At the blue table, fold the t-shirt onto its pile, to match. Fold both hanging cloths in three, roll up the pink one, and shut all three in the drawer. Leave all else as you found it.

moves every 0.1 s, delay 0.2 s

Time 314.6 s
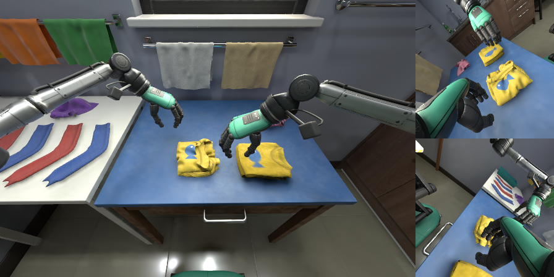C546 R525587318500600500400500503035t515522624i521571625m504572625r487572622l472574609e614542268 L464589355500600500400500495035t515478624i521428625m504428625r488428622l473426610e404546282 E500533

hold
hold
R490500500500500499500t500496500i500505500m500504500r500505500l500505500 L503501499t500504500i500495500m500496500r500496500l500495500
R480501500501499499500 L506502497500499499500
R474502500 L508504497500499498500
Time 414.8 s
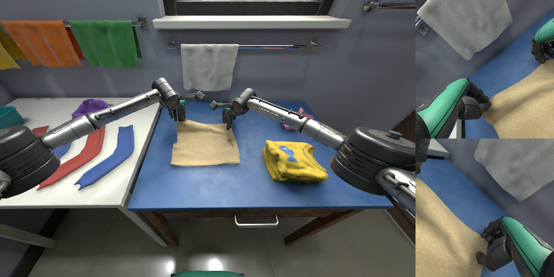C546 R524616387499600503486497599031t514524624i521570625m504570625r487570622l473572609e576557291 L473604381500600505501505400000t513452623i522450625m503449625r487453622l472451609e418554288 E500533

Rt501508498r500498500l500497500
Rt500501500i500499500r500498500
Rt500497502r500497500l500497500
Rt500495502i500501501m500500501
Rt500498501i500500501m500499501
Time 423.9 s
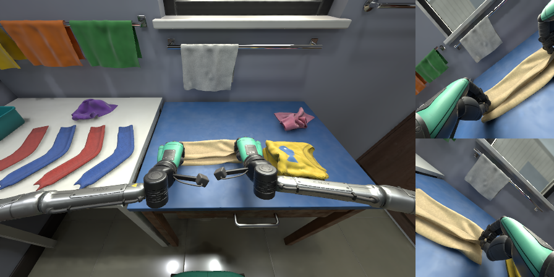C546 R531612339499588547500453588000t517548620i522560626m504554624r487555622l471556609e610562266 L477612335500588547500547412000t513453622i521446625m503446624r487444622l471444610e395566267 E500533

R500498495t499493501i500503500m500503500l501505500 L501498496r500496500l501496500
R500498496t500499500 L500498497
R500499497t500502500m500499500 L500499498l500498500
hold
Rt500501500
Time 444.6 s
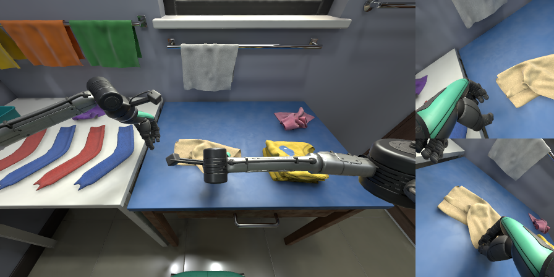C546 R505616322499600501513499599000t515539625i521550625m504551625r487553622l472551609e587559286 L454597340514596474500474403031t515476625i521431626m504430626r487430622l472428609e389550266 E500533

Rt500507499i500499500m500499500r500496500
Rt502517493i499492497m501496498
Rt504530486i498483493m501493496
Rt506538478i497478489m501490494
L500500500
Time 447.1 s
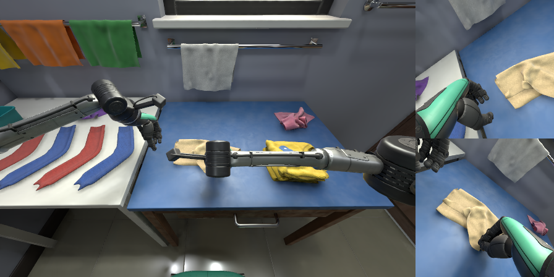C546 R506612322500600500511500599000t514547623i522550626m506547625r487547622l472549609e588557286 L456598339511597477500477403027t515474625i521433626m504432626r487432622l472430609e389551267 E500533

R512493510501493500500 L511504498502501503500
R515494513502491500500 L511504498502501503500
R517495515502490500500e521489490 L512505498502500503500
R517495516503490500500e520489489 L513505498502500502500
R517496515503490500500e519491489 L512505499502501502500
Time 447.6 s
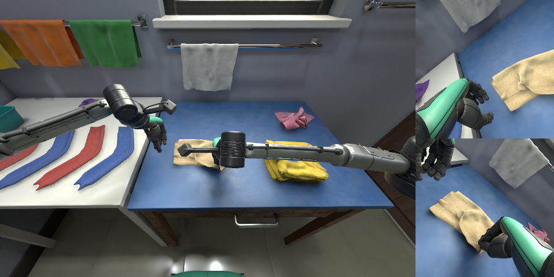C546 R511608326500600502501498600000t514547623i522550626m506547625r487547622l472549609e595554283 L460600339507598480500480402027t515474625i521433626m504432626r487432622l472430609e391552269 E500533

R516498514502491500500 L511504499501501502500
R515499512501492501500 L511505499501500502500
R513499512502493501500 L510504500502500502500
R512500510502493500500t501496501i499500500m498503501r500504500l500504500 L510505500
R511500509501493500500 L509505500501500502500
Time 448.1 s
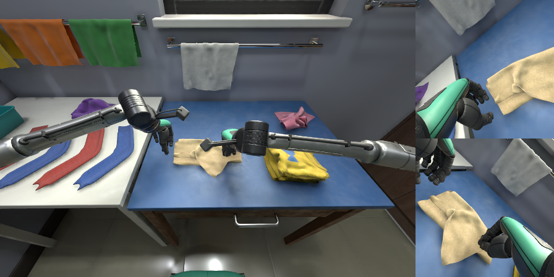C546 R519607334499600505485495599000t514547623i522550626m506547625r487547622l472549609e604550277 L466602338503598483500483402027t515474625i521433626m504432626r487432622l472430609e395553272 E500533

R511500509501494500500t501501500i499497499m499502500 L509505499501500501500
R511499509502494501500t502510497i499492497m500499499 L508505499502500501500
R511500508502495501500t502509497i499493497 L508505500
R509499507501495501500t501504498i500496498m500500499 L508504500501500501500e505499504
R506500504t501501499i500497499m500501500 L505503500
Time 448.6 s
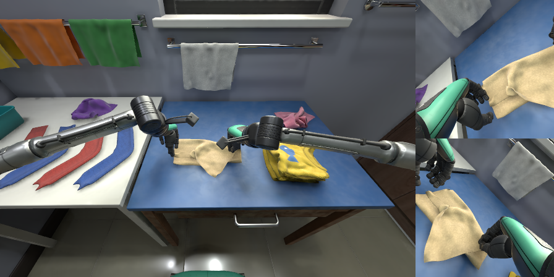C546 R524607339498600508473492596000t514545624i521552626m504549625r487551622l472553609e608549273 L471605338501599485501485401027t515474625i521433626m504432626r487432622l472430609e398555274 E500533

Rt500499499i500497499
Rt500501499
hold
hold
R493500492499501499500t500499500i500499500m499503501r500502500l500502501
R486500484498502499500t500490501i501509501m499510501r500509501l499509501
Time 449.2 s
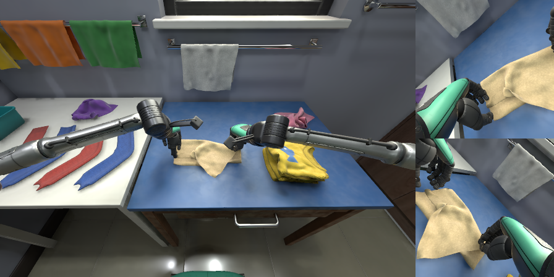C546 R527607341497600508469491595000t514544623i522552626m504550625r487551622l472553609e610548271 L473607338500599486501486401027t515474625i521433626m504432626r487432622l472430609e399556276 E500533

R482500480497503499500t500479501i500517501m498522503r500517501l500517501
R483501481497503499500t500478501i500519500m500515500r501518500l500514500 L500501500
R484502483497504499500i499514499m501512499 L500502500
R485502484498504499500t500494500i499506499r500506499l501507499
R485502485498504500500e490502509 L500502500
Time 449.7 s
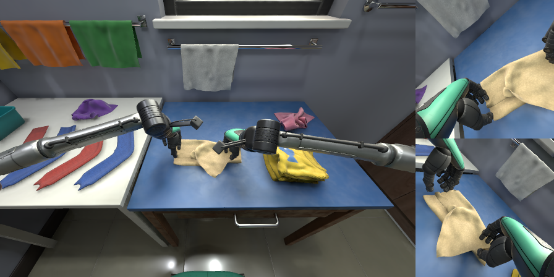C546 R522607335498600506472494596019t514531624i523564627m502565627r487564622l472566610e607550274 L473606338500599486501486401027t515474625i521433626m504432626r487432622l472430609e399556276 E500533

R486503486498504500500i499500500e489501509 L500502500
R487503487499505500500t501501500i499499499l500501500 L501503500
R488504488499505500500 L501503500
R488506488500506500500 L501505500
R488508489500506500500 L500507501
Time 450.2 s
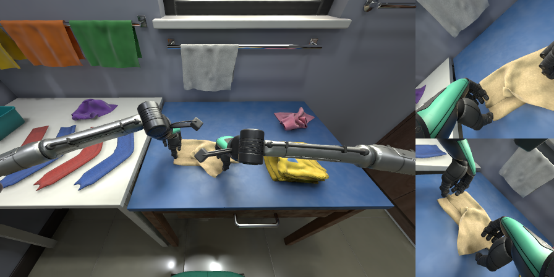C546 R515609327499600502479498598037t514521624i521573626m504572625r487573621l473575609e602551278 L473608338500599486501486401027t515474625i521433626m504432626r487432622l472430609e400556276 E500533

R490510491500506499500 L500509501
R493511494500505499500 L500509500
R496510496500503500500 L501507500
R499509498 L500505500
R500506500 L500503500
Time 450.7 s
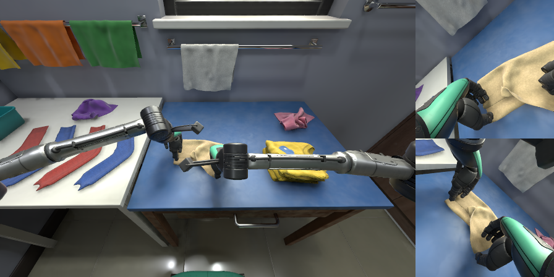C546 R509613322500600502489498599036t515522624i521572625m504572625r487573621l473575609e596556282 L473611339500599486501486401027t515474625i521433626m504432626r487432622l472430609e400558276 E500533

R500505500 L500502499
R500504500 L500502499
R500504500
hold
hold
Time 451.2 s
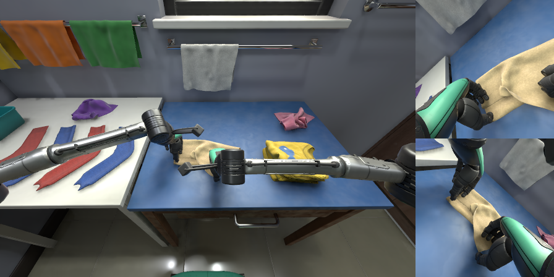C546 R508616321499600502491498600036t515522624i521572625m504572625r487573621l473575609e595557282 L473614339500599486501486401027t515474625i521433626m504432626r487432622l472430609e400558276 E500533

hold
Rm501500500
hold
Rt500505500i500496500m500495500r500495500l500495500 L500499501501500500500
L500498501503501500500
Ri500496500m500495500r500495500l500495500 L501497501505501500500
Rt501505500i500496500m500495500r500495500l500495500 L501497501505500500500
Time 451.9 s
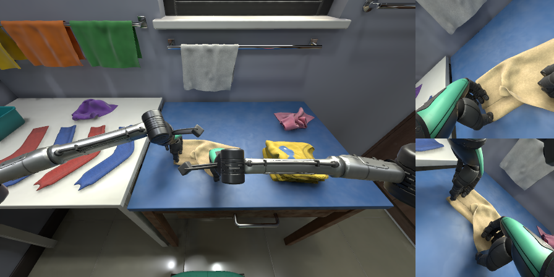C546 R508616322499600502491498600033t515522624i521570625m504570625r487570621l472572609e595558282 L473614339500599487501487401027t515474625i521433626m504432626r487432622l472430609e400559276 E500533

Rt501505500i500496500m500495500r500495500l500495500 L501499502504500500500
Rt501506500i500496500m500495500r500495500l500495500 L501500504504500500500
Rt501507499i500496500m500495500r500495500l500495500 L501501505504500500500
Rt501508499i500496500m500495500r500495500l500495500 L502502504504500500500
Ri500496500m500495500r500495500l500495500 L501503503503500500500
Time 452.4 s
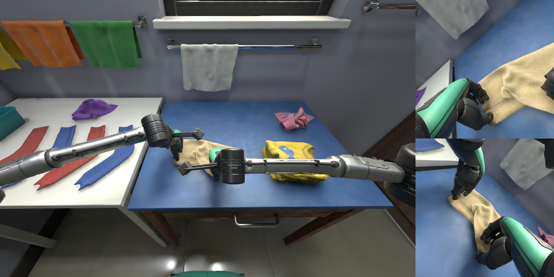C546 R508616321499600502491498600025t514523625i521564625m504562625r487562621l472564609e595558282 L474613340500600495500495400027t515474625i521433626m504432626r487432622l472430609e399559275 E500533

Rt500507500i500496500m500495500r500495500l500495500 L501503502502500500500
Rt500507500i500496500m500495500r500495500l500495500 L500502501
Rt500507500i500496500m500495500r500495500l500495500 L500503500501500500500
Rt500509499i500496500m500495500r500495500l500495500 L500504500
Rt500510499i500495500m500495500r500495500l500494500 L500504501
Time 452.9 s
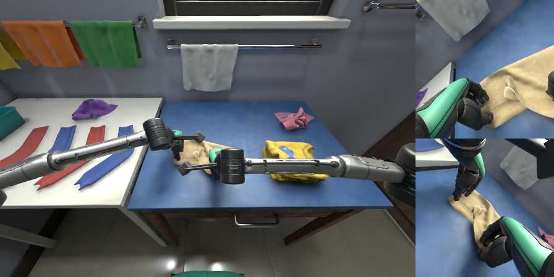C546 R508616321499600502490498600015t515527625i521558625m504555625r487555622l472557609e595558282 L474614341500600499500499400027t515474625i521433626m504432626r487432622l472430609e400560275 E500533

Rt501511499i500495500m500495500r500495500 L500503501
Rt501509499i500495500m500496500l501497500
Rt501510499i500495499 L500501500
Rt500509499i500495499
Rt500509499
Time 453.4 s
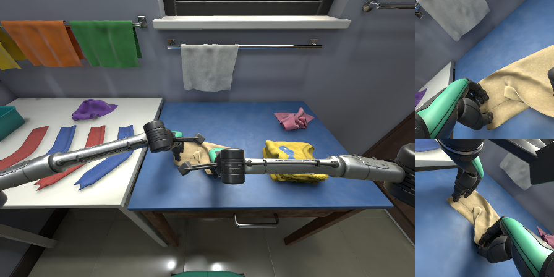C546 R508616322499600502491498600000t515535625i521551626m504548626r487547622l472549609e595558282 L474615341500600500500500400027t515474625i521433626m504432626r487432622l472430609e400560274 E500533

Rt502518494i499491497m501495498
Rt504532486i498484493m501491495
Rt506542477i497477489m501488493 L500501501
Lm499500499
Rt505540478 L500501501
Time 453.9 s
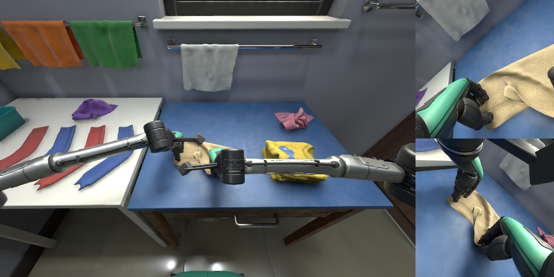C546 R508616322499600502491498600000t515538625i523549625m504547626r487547622l473549609e595558282 L474615341500600500500500400027t515474625i521433626m504432626r487432622l472430609e400561274 E500533

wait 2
Li500499500
Lm500499501
Lt500496500i500503500m501501501r500503500l500503500
L500500499t500494500i500505500m501504501r500505500l500505500
L500501498t500494500i500505500m500505500r500505500l500505500
L500501498t500494500i500506500m500505500r500505500l500506500
L500501498t500494500i500506500m500505500r500505500l500506500
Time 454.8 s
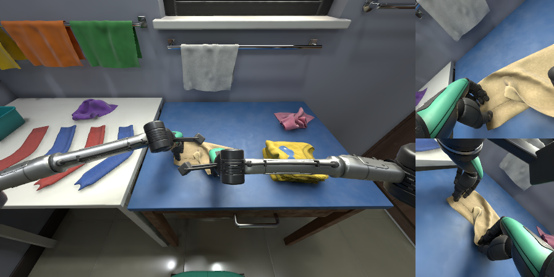C546 R508616322499600502491498600000t515539625i522549625m505547626r487547622l473549609e595558282 L474615341500600500500500400020t515470625i521436626m504435626r487435622l472433609e400561274 E500533

L500501497t500494500i500506500m500505500r500505500l500506500
L500501497t500494500i500506500m500505500r500505500l501506500
L500501497t500494500i500507500m500505500r500505500l501506500
L500501497t500493499i500507499m500505500r500505500l500506500
L500501497t500492499i500508498m500506500r500505500l500506500
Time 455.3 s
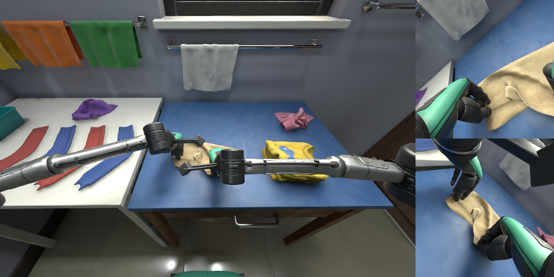C546 R508616322499600502491498600000t515539625i522549625m505547626r487547622l473549609e595558282 L474615340500600500500500400005t515463625i521444626m504442625r487443622l472443609e399561274 E500533

L499501497t500493499i500507498m500506499r500506500l500505500
Lm500506500r500506500
Lt501494499i499504499m500507499
Lt501495499i499502500m500502499
Lt503481493i498511496m501507497
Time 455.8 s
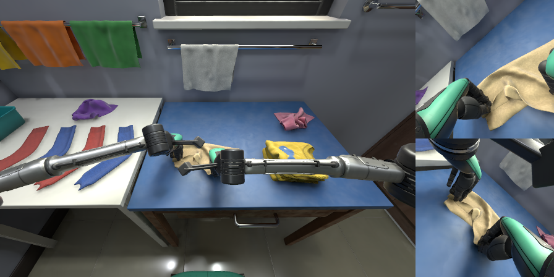C546 R508616322499600502491498600000t515539625i522549625m505547626r487547622l473549609e595558282 L474615339500600500500500400000t514459626i522450626m504447626r487451622l472450610e398561273 E500533

Lt504466485i497518492m501511495
Lt506457478i497522489m501514493
hold
hold
hold
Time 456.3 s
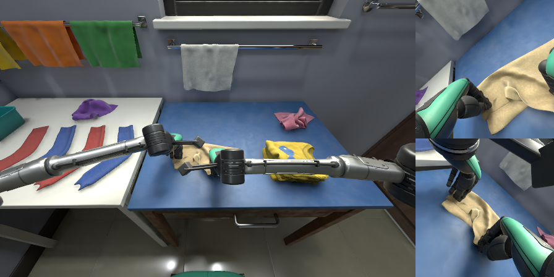C546 R508616322499600502491498600000t515539625i522549625m505547626r487547622l473549609e595558282 L474615339500600500500500400000t513451624i522453625m506451626r487453622l472451610e398561273 E500533

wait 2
R501501500 L501498501
R501498501 L501496501
R502494502500499500500 L500493501
R502489503500498500500 L500491501
R502487503e504490501 L500489501
R502488503500499500500 L500490501e499493502
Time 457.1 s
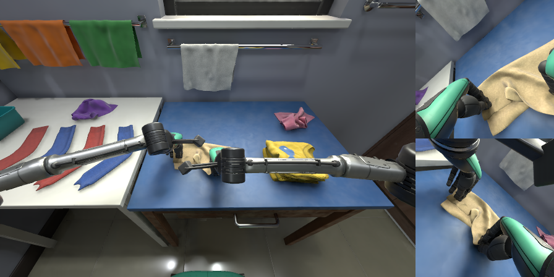C546 R509615322500600502490498600000t515539625i522549625m505548626r487547622l473549609e595557281 L474614338500600499500499400000t514451624i522452625m507450626r487453622l472451610e398560273 E500533

R502490502500499500500 L500492501
R501492502 L500494500
R501495501500499500500 L500496500t501506501i499498501m497500499r500496500l500497500
hold
Lt501506500m497500499r500497500l500497500
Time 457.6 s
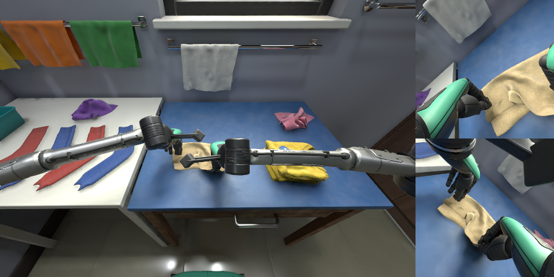C546 R509610323499600502488498599000t515539625i522549625m505548626r487547622l473549609e597554282 L474610339500600499500499400000t514451624i522452625m507450626r487453622l472451610e398558274 E500533

Lt502502499i500501499
Lt502499498i500502499m500501499
Lt502498498m500501499
Lt502501500i500500501m499500500
L500500499i501499501
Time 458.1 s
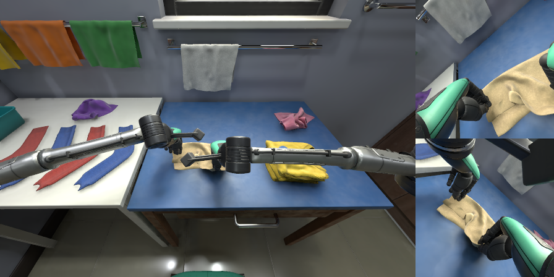C546 R510610323499600502487498599000t515539625i522549625m505548626r487547622l473549609e597553281 L474609339500600499500499400000t513453622i522451625m503449626r487449622l472447609e398558274 E500533

hold
L500499499t501502500i501498501m500499501
hold
hold
Lt501501500
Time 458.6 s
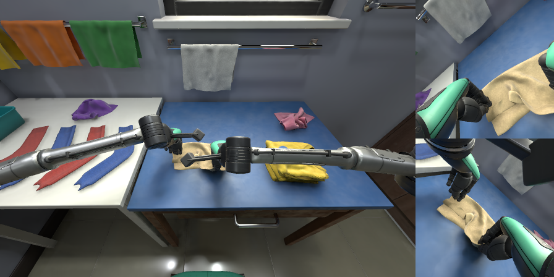C546 R510610323499600502487498599000t515539625i522549625m505548626r487547622l473549609e597553281 L474609339500600499500499400000t513454622i523450626m502449626r487449622l472447609e398558274 E500533

hold
hold
hold
Lm500500499
hold
hold
Lm501501500
hold
hold
hold
Lm500501499
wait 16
Lm501502500
hold
Lm501502499
Li501498501
Lm500501499
Lt500500499
hold
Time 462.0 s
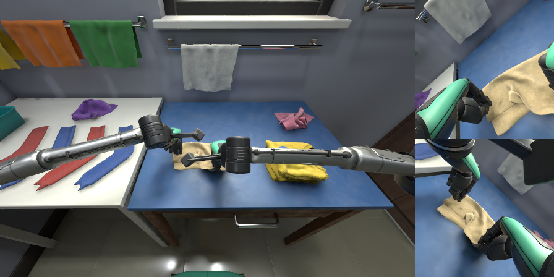C546 R510610323499600502487498599000t515539625i522549625m505548626r487547622l473549609e597553281 L474609339500600499500499400000t513456622i524449626m504449626r487449622l472447609e398558274 E500533

hold
Li500501500
hold
Lm500502499
Lt499499500i499501500
hold
hold
Lt500499500
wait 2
Li499502499
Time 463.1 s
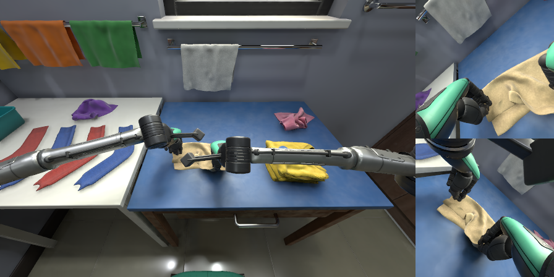C546 R510610323499600502487498599000t516539625i522549625m505548626r487547622l473549609e597553281 L474609339500600499500499400000t513456622i523449626m503450626r487449622l472447609e398558274 E500533

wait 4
Lt499499500
hold
hold
hold
R505496503500497501500 L498499501500500499500i500502500
R511493506501493502500 L496498502499500498500t500504501i500498501m500497500r500496500l499496500
R514491509501492502500 L495497502498500498500t499515502i501489502m500489501r500489500l500492500
R514491509500492502500 L495497502498500498500t499522501i500482500m500479502r500486500l500483500
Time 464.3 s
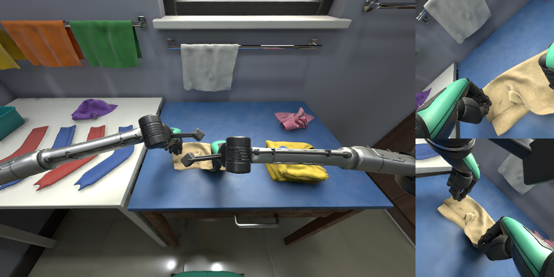C546 R510609324499600502486498599000t516539625i522549625m505548626r487547622l473549609e598553281 L474609339500600499500499400000t513456622i523449626m503450626r487449622l472447609e398558274 E500533

R513490511500493502500 L495497503498500498500t500519501i499483500m501485500r500484500l501488500
R513490512500493502500 L495498503498500498500t501510500i499492498m501491499r500490500l501492500
R512490513500494502500 L497497503i499495498r500494500l500494500
R512490513500495502500 L497497502499499498500t501501500i499498499
R511489514500496502500 L498497503498499498500t501500501
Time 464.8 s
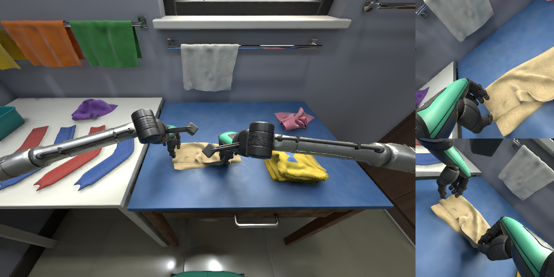C546 R517605329495600502473497596000t515539625i522549625m505548626r487547622l473549609e606549275 L471608340504600496500496400032t513478624i522431627m504431626r487431622l473431610e396557272 E500533

R510487515499497502500 L498497503
R510486517499497502500 L498496503498500499500
R510486519499497502500 L498496502498500499500t501499500
R510486520499498501500 L498497502498500499500
R509485521499498501500e499491503 L498497503498500499500t501499500
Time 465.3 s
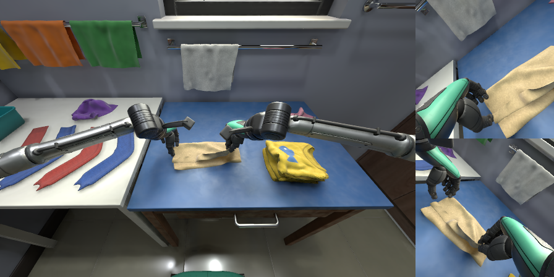C546 R522599336492600501466497594000t515539625i522549625m505548626r487547622l473549609e610546272 L470607342506600493501493400034t514478624i521429626m504429626r487428622l472427610e396556272 E500533

R508487521498498501500e497491505 L498497503
R507489522498498501500 L499497503499500499500
R505491521 L500498502499500499500
R504494521499500500500 L500499502
R503498520498500500500
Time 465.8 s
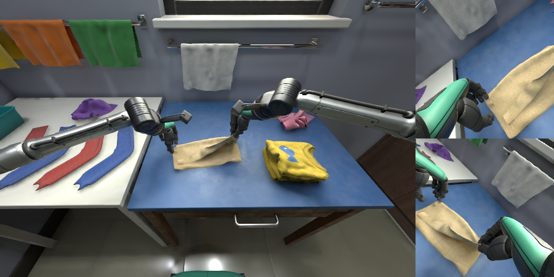C546 R526593345490599498463499593000t515539625i522549625m505548626r487547622l473549609e609542274 L469605343508599491500491400033t515477624i521429626m504429626r487428622l472427610e396555273 E500533

R502499520498500499500 L499499501
R501500520498500499500 L500499502
R501500520498501499500
R501501520498501499500 L500500501
R500502520498502499500 L500500501
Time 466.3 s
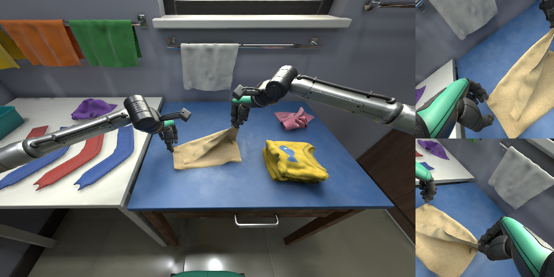C546 R528591357491599494462502593000t515540625i522549625m505548626r487547622l473549609e604542279 L469604344509599490500490401033t515477624i521429626m504429626r487428622l472427610e396555273 E500533

R500502520497502499500 L500500501
R500503518497502499500
R500502512498501499500
hold
L500499500
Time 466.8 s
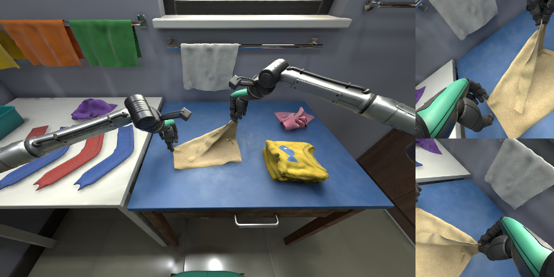C546 R528592367492599489465508593000t515540625i522549625m505548626r487547622l473549609e595543285 L469605344509599490500490401033t515477624i521429626m504429626r487428622l472427610e396555273 E500533

hold
hold
L500500500
hold
hold
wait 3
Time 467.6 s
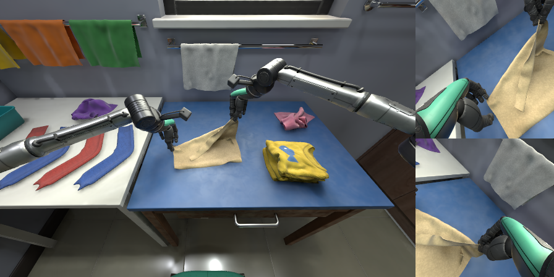C546 R528592368493599489465508593000t516540625i522549625m505548626r487547622l473549609e594543285 L469605344509599490500490401033t515477624i521429626m504429626r487428622l472427610e396555273 E500533

hold
hold
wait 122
L511498500506498502500t500505500i500495500m500495499r500495500l500495500
L522496501513496503500t500511500i500489500m500489499r500489500l500489500
L528495501516496504500t500516500i500485500m500485500r500487500l500485499
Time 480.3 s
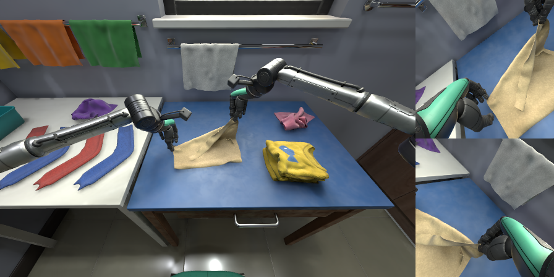C546 R528592368493599488465508593000t516540625i522549625m505548626r487547622l473549609e594543285 L469605344509599490500490401033t515477624i521429626m504429626r487428622l472427610e396555273 E500533

L527496501516495504500t500515500i500485500m500485500r500485500l500486498e517505512
L526497501516495504500r500490500
L525497501515495504500
L523499501513495504500
L522499501512494503500
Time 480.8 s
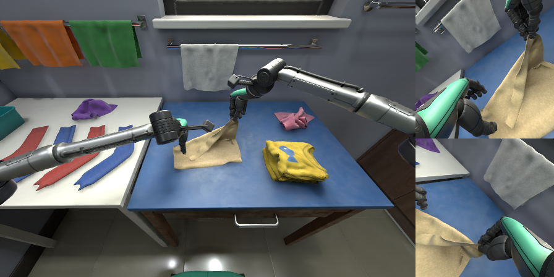C546 R528592368493599489465508593000t516540625i522549625m505548626r487547622l473549609e594543285 L481603346502599515508515401070t515495624i521410626m504411625r487410622l472408608e404558278 E500533

L521499501512494503500
L520500501511495503500
L519501502510495502500
L518502502509495502500e524505509
L518503501509494502500e526505509
